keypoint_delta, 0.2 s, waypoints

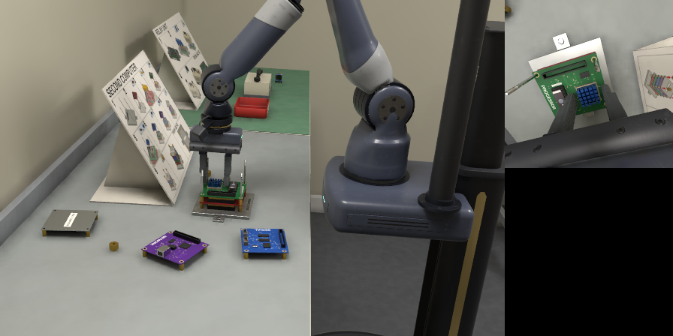R -61 545 1246, 0 100 0, -100 0 9, 40. Base. Camera 605, 2 38 92, 100 -4 0

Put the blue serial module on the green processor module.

R500500500504499500495500501 B500500500
